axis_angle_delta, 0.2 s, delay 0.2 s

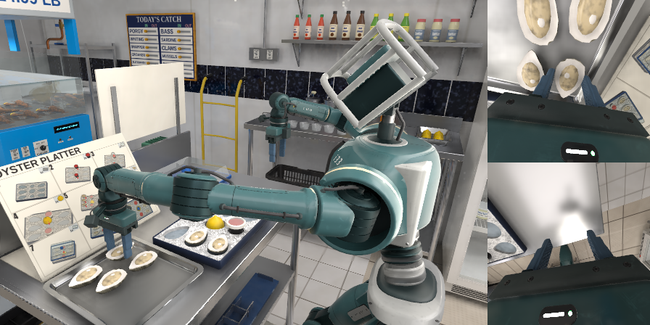R 420 -289 153, -2 0 -100, -11 -99 0, 67. L 611 329 39, 0 0 -100, 100 -1 0, 52. Base. Camera -37 861 576, 43 -83 -34, -88 -47 2

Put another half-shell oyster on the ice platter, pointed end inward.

right position: 0.0 0.0 0.0
left position: -2.0 -5.0 5.0; rotation: 0.02 0.05 -1.00 5.0; gripper: 4.6
base: 0.0 0.0 0.0
